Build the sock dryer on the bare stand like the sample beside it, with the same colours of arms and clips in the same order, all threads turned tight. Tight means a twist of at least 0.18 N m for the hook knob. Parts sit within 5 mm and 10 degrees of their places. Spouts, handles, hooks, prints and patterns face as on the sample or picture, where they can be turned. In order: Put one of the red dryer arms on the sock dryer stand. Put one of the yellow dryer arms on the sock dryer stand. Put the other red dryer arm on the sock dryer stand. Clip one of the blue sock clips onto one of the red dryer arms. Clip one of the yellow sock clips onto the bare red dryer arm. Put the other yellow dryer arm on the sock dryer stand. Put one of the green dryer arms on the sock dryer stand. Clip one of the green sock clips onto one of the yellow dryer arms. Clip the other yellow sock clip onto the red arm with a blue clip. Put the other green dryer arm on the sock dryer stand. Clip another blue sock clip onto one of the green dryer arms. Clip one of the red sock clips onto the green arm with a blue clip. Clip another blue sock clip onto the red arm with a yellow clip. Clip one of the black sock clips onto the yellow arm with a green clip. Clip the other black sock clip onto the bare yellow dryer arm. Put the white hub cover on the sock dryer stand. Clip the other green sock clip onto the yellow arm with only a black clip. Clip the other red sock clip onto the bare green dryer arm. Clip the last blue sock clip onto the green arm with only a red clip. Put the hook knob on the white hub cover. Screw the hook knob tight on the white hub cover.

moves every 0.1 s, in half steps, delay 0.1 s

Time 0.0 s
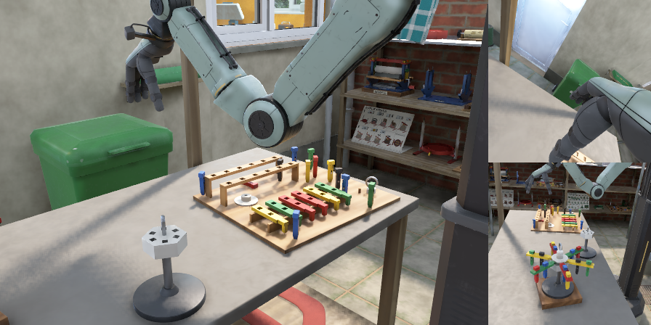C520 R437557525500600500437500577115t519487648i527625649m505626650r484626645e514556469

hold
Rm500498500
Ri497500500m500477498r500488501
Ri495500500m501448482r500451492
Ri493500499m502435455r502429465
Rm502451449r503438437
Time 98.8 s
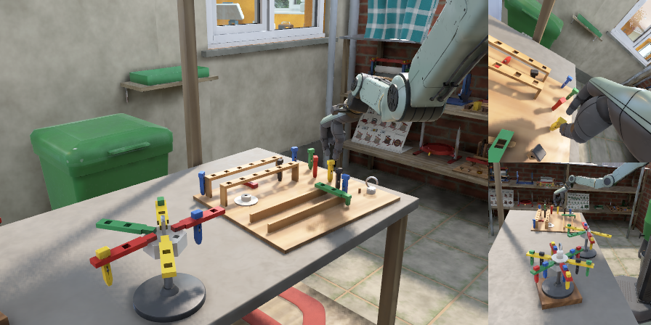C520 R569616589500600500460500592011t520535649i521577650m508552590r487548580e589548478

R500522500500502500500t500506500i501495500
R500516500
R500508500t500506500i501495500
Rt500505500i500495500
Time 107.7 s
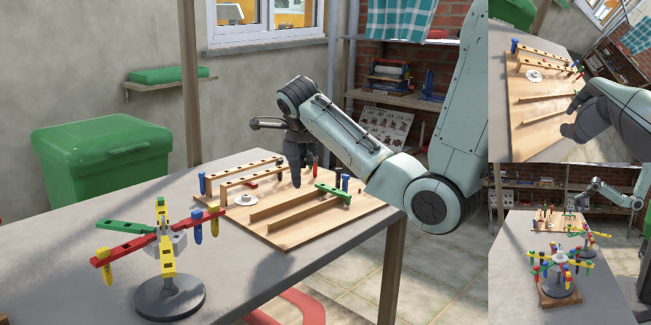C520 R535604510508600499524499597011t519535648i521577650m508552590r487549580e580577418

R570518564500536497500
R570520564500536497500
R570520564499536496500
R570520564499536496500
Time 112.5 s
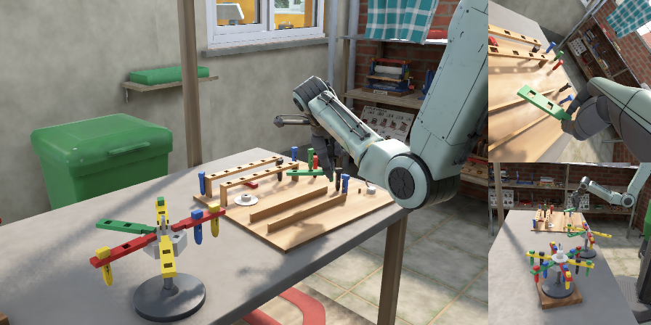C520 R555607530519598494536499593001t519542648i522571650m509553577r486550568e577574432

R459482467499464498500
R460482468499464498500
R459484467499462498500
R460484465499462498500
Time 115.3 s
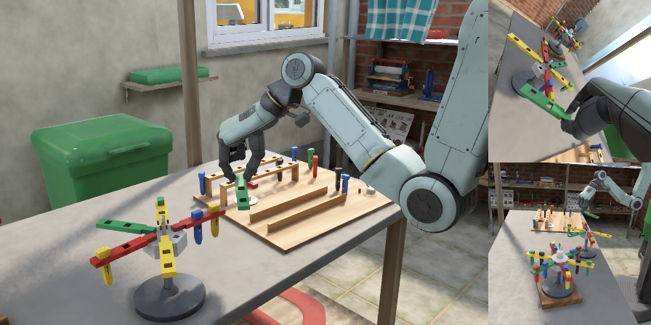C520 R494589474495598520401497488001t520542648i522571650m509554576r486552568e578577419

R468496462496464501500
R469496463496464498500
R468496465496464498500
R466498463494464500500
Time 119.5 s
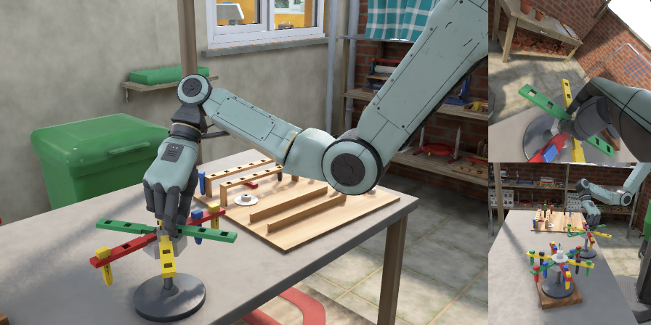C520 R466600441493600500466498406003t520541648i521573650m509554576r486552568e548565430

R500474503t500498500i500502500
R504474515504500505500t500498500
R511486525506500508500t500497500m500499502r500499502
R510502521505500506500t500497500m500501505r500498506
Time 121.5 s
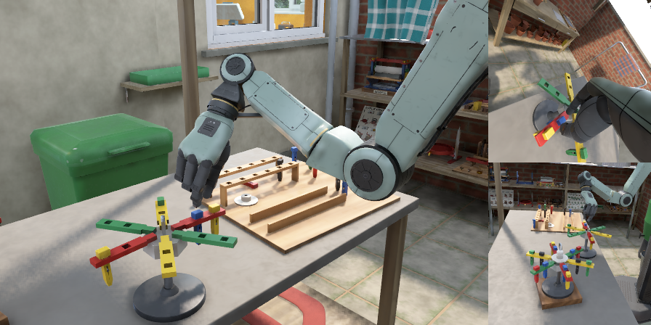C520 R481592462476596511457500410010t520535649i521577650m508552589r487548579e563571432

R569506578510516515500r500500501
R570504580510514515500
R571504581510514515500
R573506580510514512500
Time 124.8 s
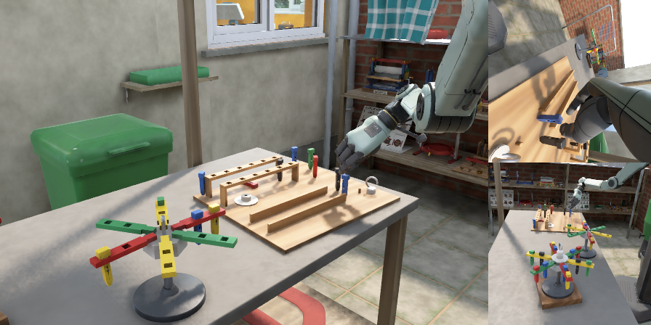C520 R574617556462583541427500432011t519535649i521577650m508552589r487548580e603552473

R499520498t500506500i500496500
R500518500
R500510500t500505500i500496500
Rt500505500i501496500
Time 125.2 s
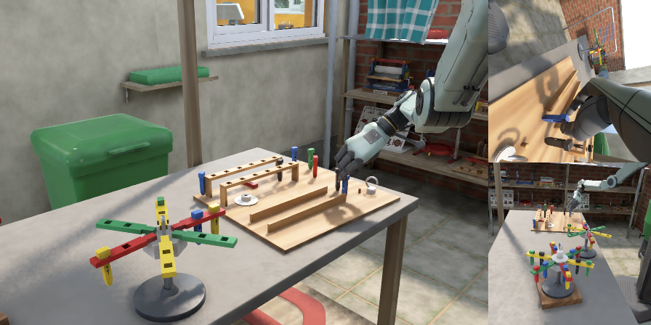C520 R574622556461583540427500431005t520539649i521574650m508552589r487548580e603550475

Rt500505500i501496500
Rt500504499i500497499
Rt501511496i501489496m500500497r500500497
Rt502518493i503482493m500500496r500500496
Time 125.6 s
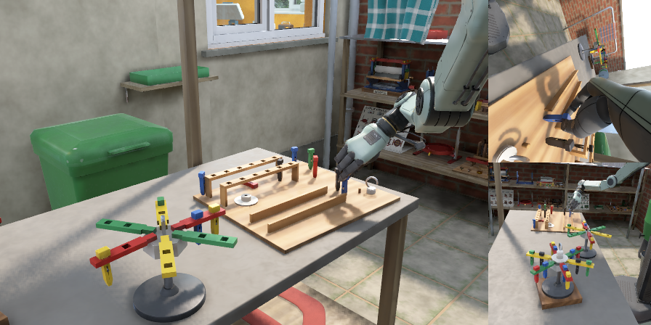C520 R574622556461583541427500431001t519542649i521573651m508552589r487548580e603550475

R500498500t502520493i503481493
R500486500t502520493i503481493m500500496r500500497
R499468498m500500496r500500497
R494448492r500500497
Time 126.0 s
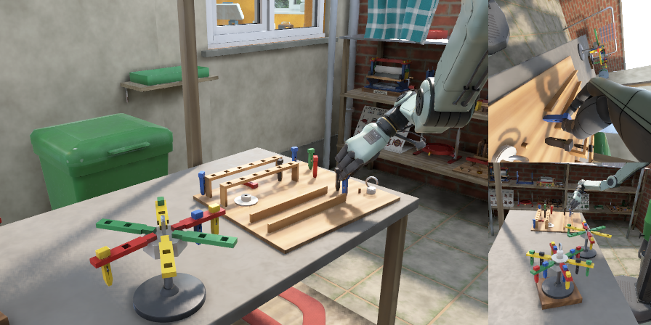C520 R574620556461583541427500431000t519543648i521571650m508553584r487549575e603551474

R488434486m500500496r500501497
R479430476t503519493m500500496r500501497
R471434462
R462440451498500501500m500500497r500501497
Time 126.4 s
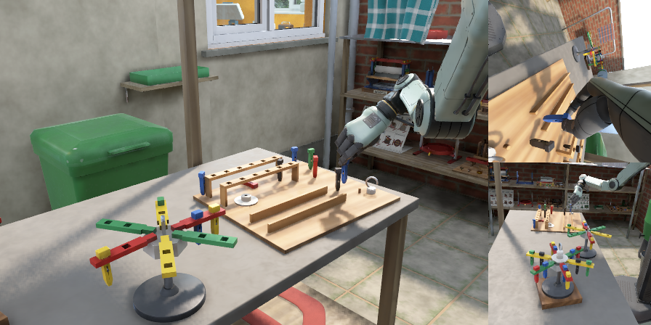C520 R572607553462583541427500431000t519543648i521571650m508553580r487549572e601555469

R453448441
R445454431498502501500m500501497r500501497
R440464422
R435472416
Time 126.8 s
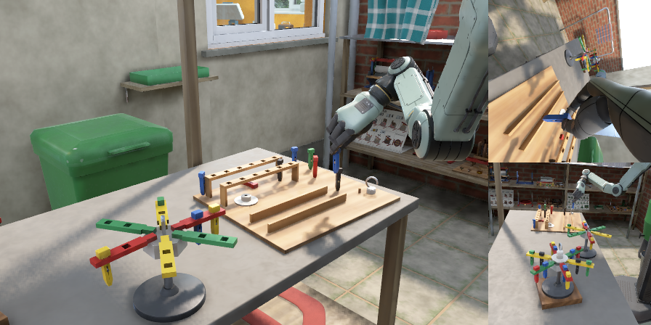C520 R562595540462583541426500432000t519543648i521571650m508553577r486550569e596564458

R434478415498500504500
R434484415
R434486415
R434486415497498503500
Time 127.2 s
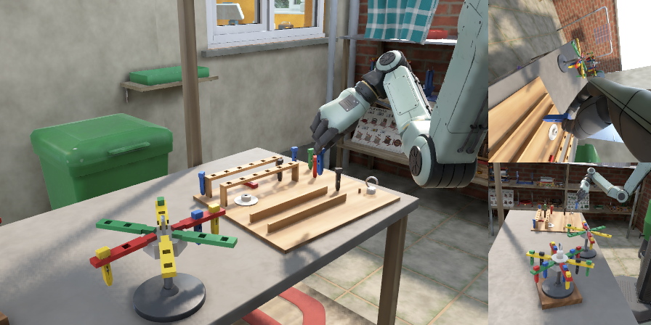C520 R547589522462583541426499433000t519544648i521571650m508554576r486551567e591571443

R434486415497494503500
R434488415497492503500
R435488416497490503500
R435486416500488503500
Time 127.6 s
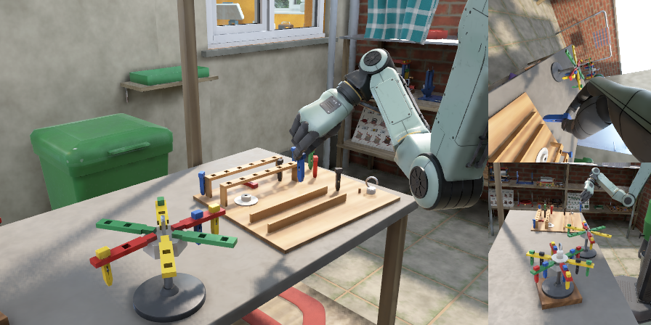C520 R530586501460583538428498430000t519544648i521571650m508554576r487551567e587576427

R435486416500488503500
R435486416497486503500
R435486416497484503500
R436486418497484503500
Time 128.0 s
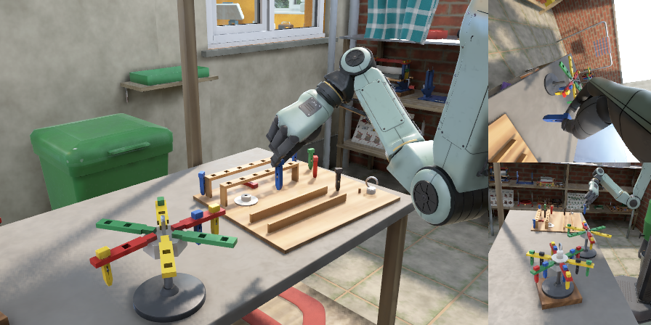C520 R517583484457583535434497425000t519544648i521571650m508554576r487551567e585577421

R436486418497482503500
R435486416497480503500
R435486416497480503500
R433486418498478501500
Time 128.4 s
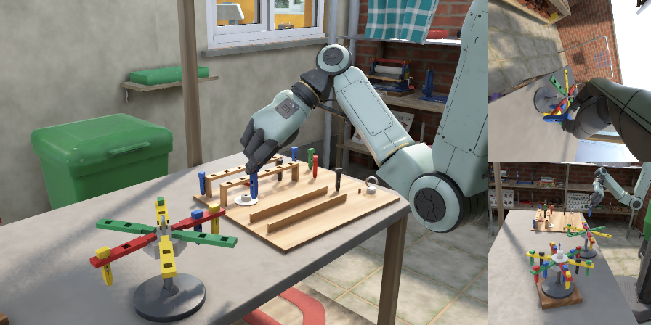C520 R501579463452583527446496416000t519544648i521571650m508554576r487551567e582577417

R433488418498478501500
R435494419497478503500
R440506425497478503500
R447518434497482503500
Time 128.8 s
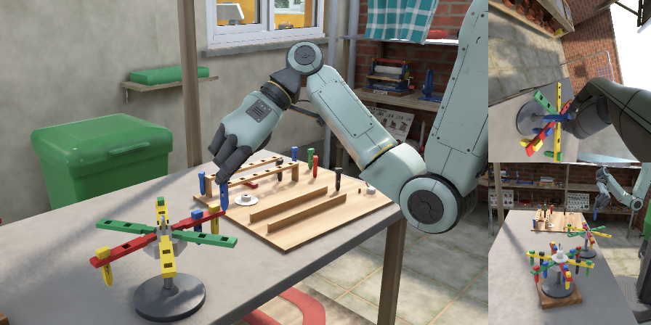C520 R488577447448583520458496409000t519544648i521571650m508554576r487551567e578577417

R468528459497488503500
R486530483
R496518495
hold
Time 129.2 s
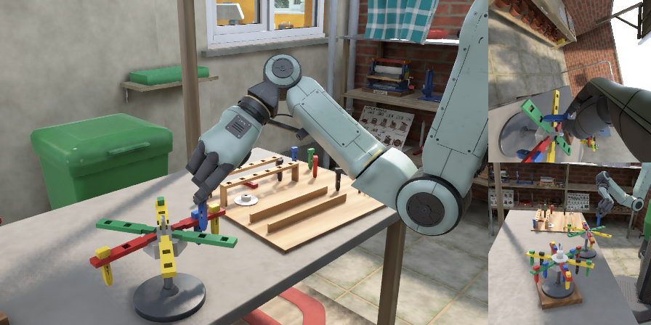C520 R480583437446583514467494406000t519544648i521571650m508554576r486551567e577577416

hold
hold
hold
R496508501503498500500
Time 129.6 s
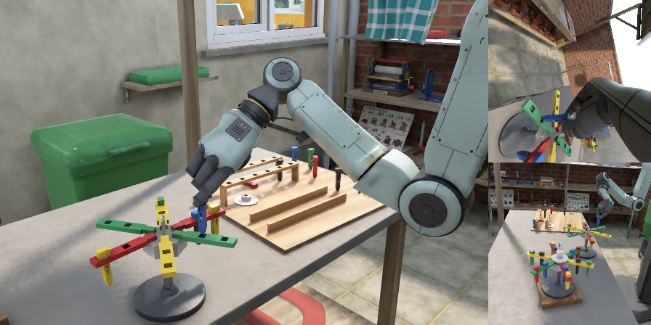C520 R480583437446583513467494406000t519544648i521571650m508554576r487551567e577577415

R496514501503496500500
R497516500501496502500
R498518501
R500524500
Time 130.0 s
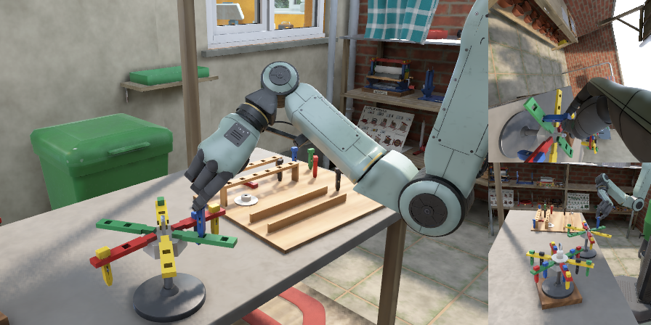C520 R479586437445582513469495405000t519544648i521571650m508554576r487551567e578577415

R502532499
R502540499
R500546500
R500540500
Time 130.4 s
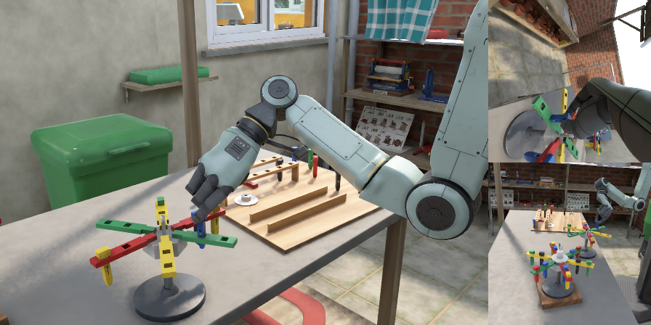C520 R479593437445582513469495405000t519543648i521571650m508554576r487551567e580577413

R500532500t503514495i502486495r500501500
R500520500t501505499i501495499
R500510500t499500500i500501500r500499500
Rt499500500r500499500
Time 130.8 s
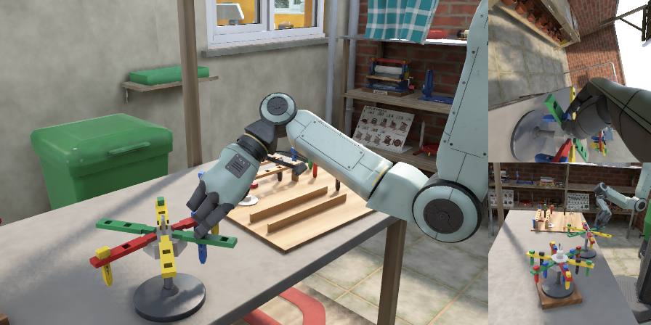C520 R479600437445582513469495405001t520543648i521572650m508554576r486551567e582578412

Rt500499500i500501500
hold
R499500498t500497500i499502500
Rt500496499i499504499
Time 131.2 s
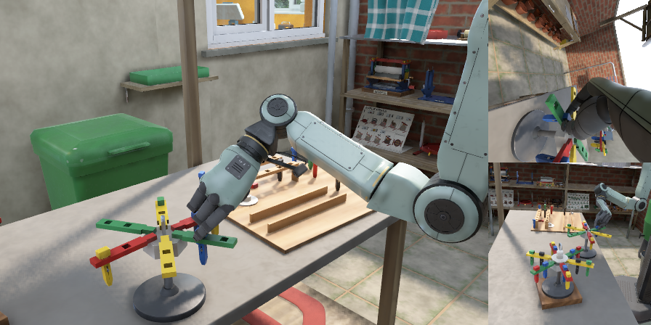C520 R479601437445582513469495405003t519541649i521574650m508554576r487550567e582578412

Rt500496499
Ri500501500m500500501r500500501
Rt500497501m500500502r500499506
R500490500i500500501m500499509r500498509
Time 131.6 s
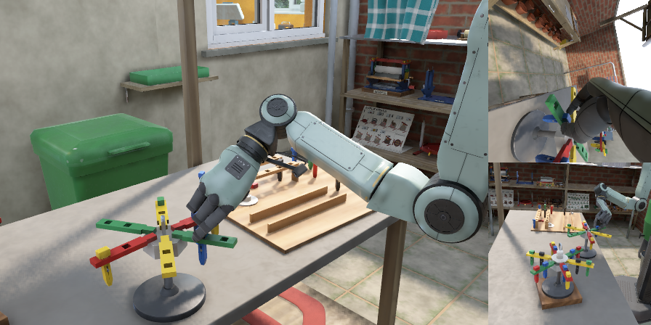C520 R479601437445582513469495405009t519537648i521577650m508554576r487550568e582578412

R503476500m500499506r500498509
R525464495m500499509r500499506
R551460486m500500506
R571466479m499500506r500500502
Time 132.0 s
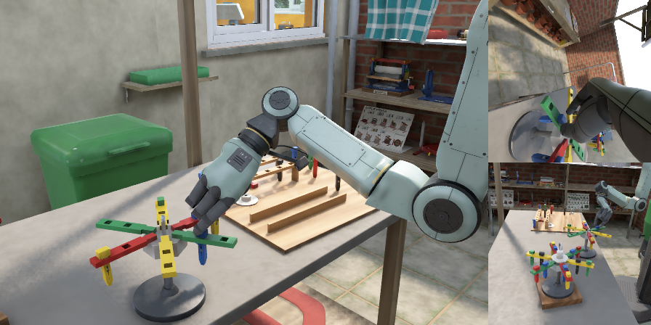C520 R481596436445582513469495405011t519535649i521578650m508552583r487548577e583578412

R580478477
R562482484
R535482492m500500501
R515490496
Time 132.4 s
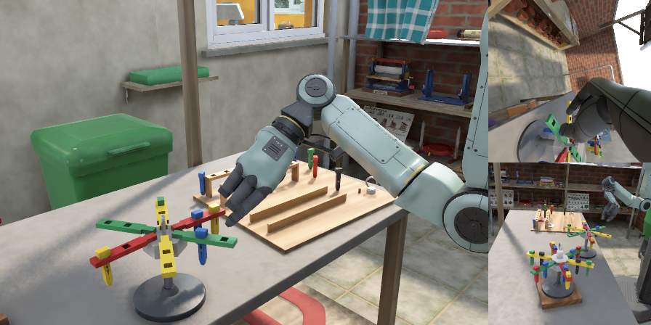C520 R496589432444582514469495405011t519535649i521578650m508552589r487548579e592578404

hold
R500500500
hold
hold
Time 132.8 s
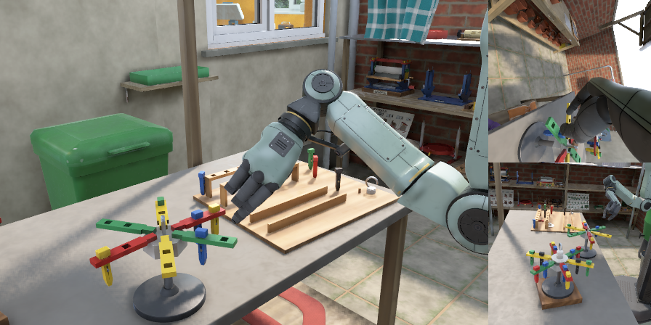C520 R498588431445582513469495405011t519535649i521578650m508552590r487548579e593578404

hold
hold
B500500496
B500500489
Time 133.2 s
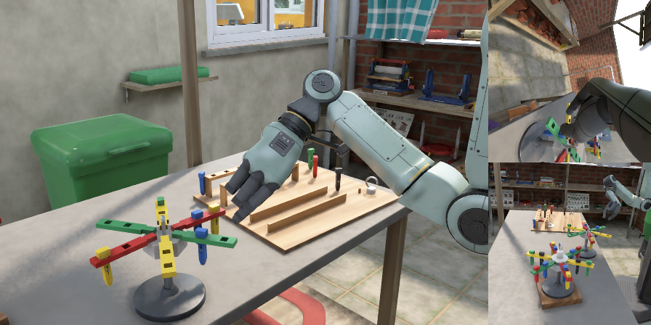C520 R498588432445582513469495405011t519535649i521578650m508552590r487548579e593578404

B500500481
B500500475
R501500502 B500500469
B500500463
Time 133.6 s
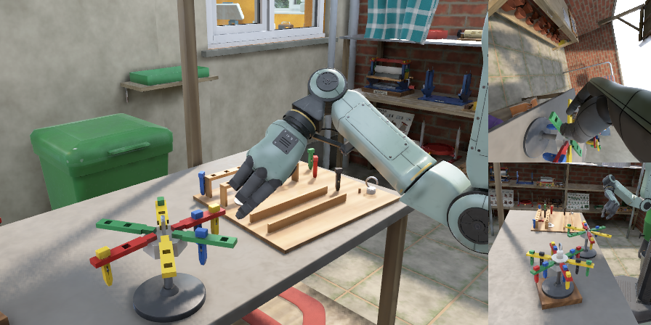C520 R500588437446582516464495407011t519535649i521578650m508552590r487548579e594578404

B500500458
B500500454
R501498502 B501500449
B501500445
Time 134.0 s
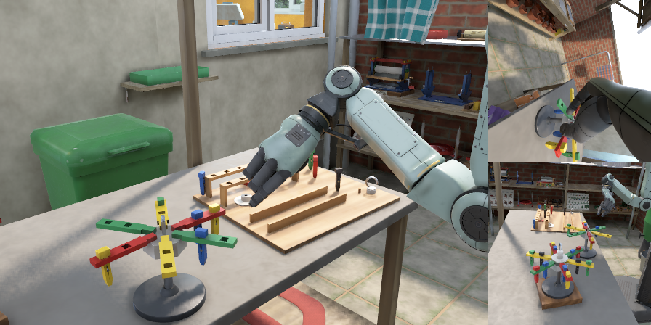C520 R508588449448582523453495412011t519535649i521578650m508552590r487548579e596578405

B501500441
B500500438
R500500500500502500500 B500500435
B501500435
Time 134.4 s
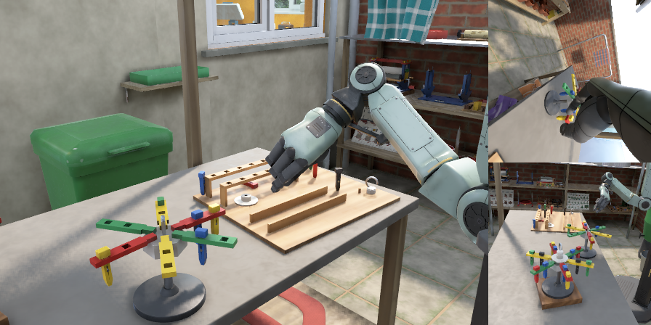C520 R521588465453582532437495422011t519535649i521578650m508552590r487548579e599578405

B501500434
B501500433
B501500433
B501500434
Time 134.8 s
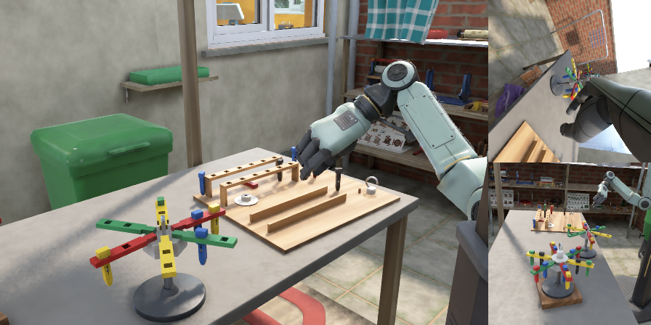C520 R541588481462582542421495439011t519535649i521578650m508552590r487548579e604578404

B500500436
B500500439
B501500442
B501500445
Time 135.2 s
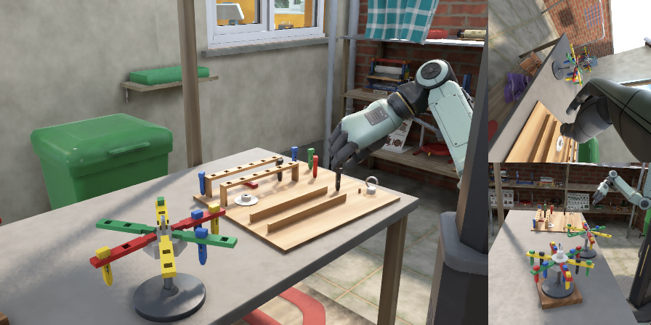C520 R558588490470582548411495454011t519535649i521577650m508552590r487548579e607578403

B501501448
B501501453
B501501458
R499500498 B500501464
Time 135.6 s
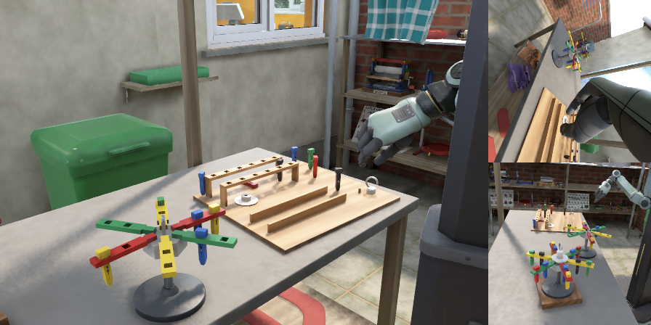C520 R577588495479582553405495471011t519535649i521577650m508552590r487548579e610578402

B500501470
B500501476
B501501482
R498500501500498500500 B501501488
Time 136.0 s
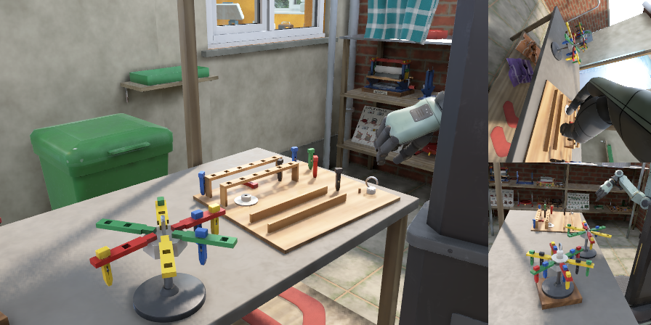C520 R587588497484582554402495479011t519535649i521577650m508552590r487548579e611578401

hold
B501501502
B505501511
B509501519
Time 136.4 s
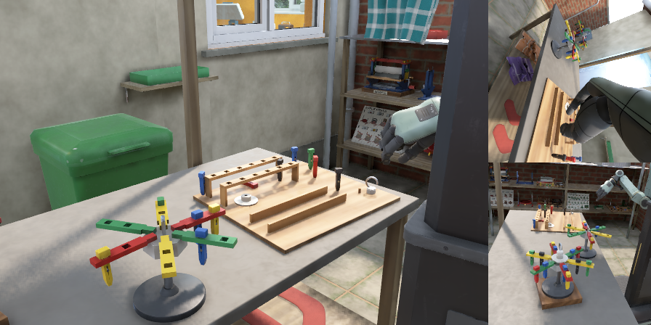C520 R588588497484582554402495480011t519535649i521577650m508552590r487548579e611578401

B513501524
B516501530
R500500500 B520501536
B523501541
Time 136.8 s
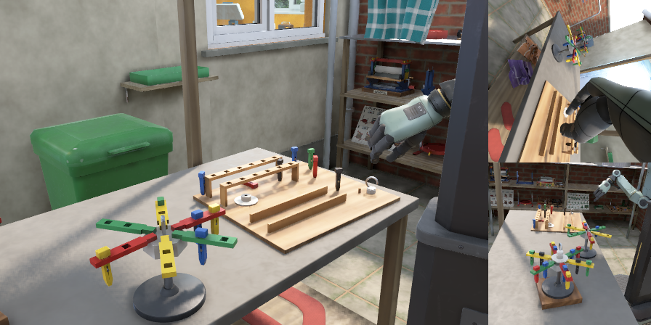C520 R581588500479582553405495471011t519535649i521577650m508552590r487548579e613578407

B525501546
B526501550
R498502501 B528501554
B530501557
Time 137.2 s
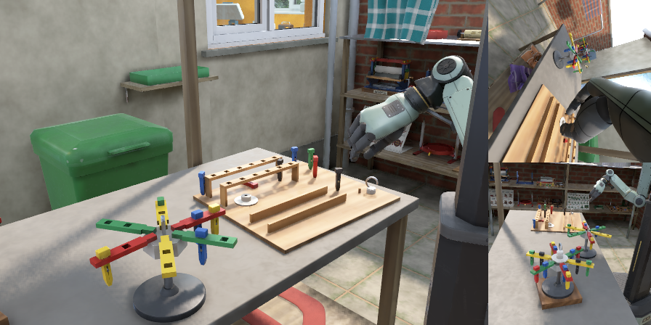C520 R569588505471582549411495456011t519535649i521577650m508552590r487548579e615578418

B530501559
B529501559
B529501559
B528501557
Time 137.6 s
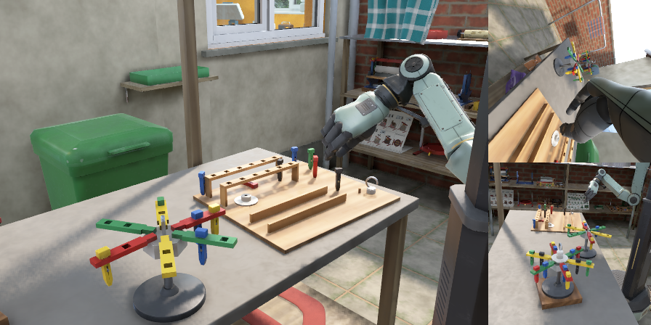C520 R553588509462582542421495439011t519535649i521577650m508552590r487548579e616578432

B527501555
B525501550
B522501545
B519501540
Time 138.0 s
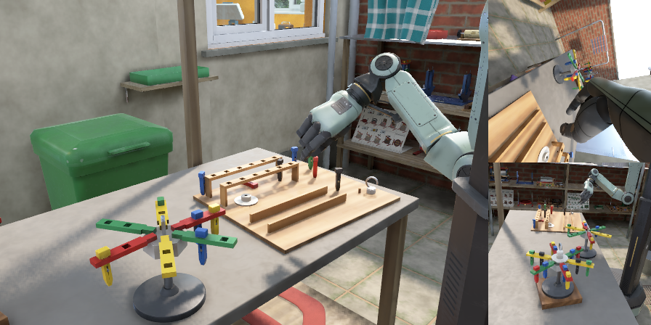C520 R537588509455582534434495425011t519535649i521577650m508552590r487548579e613578448

B516501534
R502498499 B512500526
B508500519
B505500513
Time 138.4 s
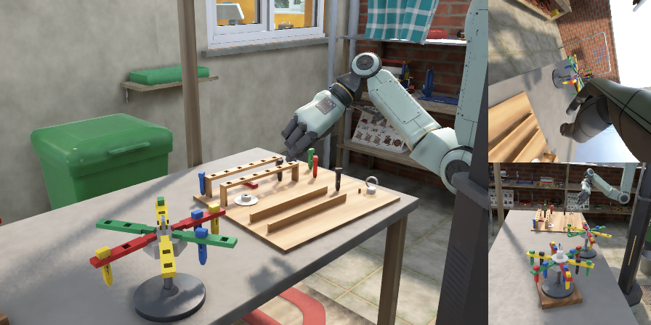C520 R530588508452582530441495419011t519535649i521577650m508552590r487548579e611578453

R500500500
R500500500
hold
hold
